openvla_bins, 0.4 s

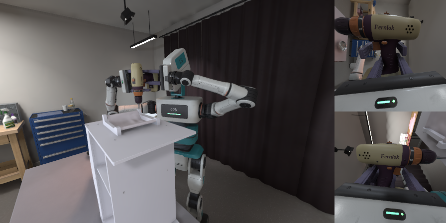R -110 -168 759, 91 6 -41, 8 95 31, 90. L -133 -199 804, -90 -13 42, -6 -91 -41, 47. Base. Camera 703, -3 -98 -22

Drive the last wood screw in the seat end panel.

130 128 127 128 128 128 180 130 128 127 128 128 128 74 128 128 128
